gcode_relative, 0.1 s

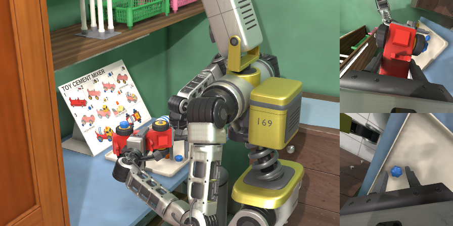R 338 -130 24, -1 0 -100, 73 69 0, 47. L 343 86 177, 26 -97 0, 0 0 -100, 70. Base. Camera -505 1361 913, 47 -79 -38, -86 -50 -1

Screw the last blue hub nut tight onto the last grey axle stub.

T1 G91 G1 X0.2 Y-0.3 Z-1.2
T2 G91 G1 X0.0 Y0.0 Z0.0 A0.0 B0.0 C0.0 S59.6
